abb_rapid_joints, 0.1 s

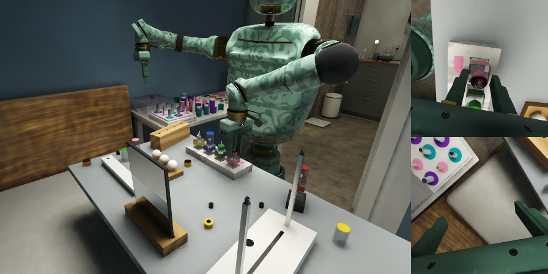R joints 106 88 -85 111 142 -128 95, 377 -465 1056, -1 0 -100, 42 91 0, 110. L joints 104 32 -117 124 102 -80 22, 365 119 886, 1 0 -100, 100 -8 1, 36. Torso joints 314. Base. Camera 946 617 1275, -61 -68 -41, -75 66 2
T_ROB_R: MoveAbsJ [105.7,88.0,-84.6,111.2,141.5,-128.5,94.8], vmax, fine, tool0;
T_ROB_R: g_MoveTo 110.0;
T_ROB_L: MoveAbsJ [104.1,31.9,-117.2,124.5,102.2,-79.7,21.8], vmax, fine, tool0;
T_ROB_L: g_MoveTo 35.8;
Set_torso [313.9];
Set_base [0.0,0.0,0.0];

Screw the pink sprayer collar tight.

T_ROB_L: MoveAbsJ [106.0,31.3,-119.1,124.4,102.6,-77.4,48.8], vmax, fine, tool0;
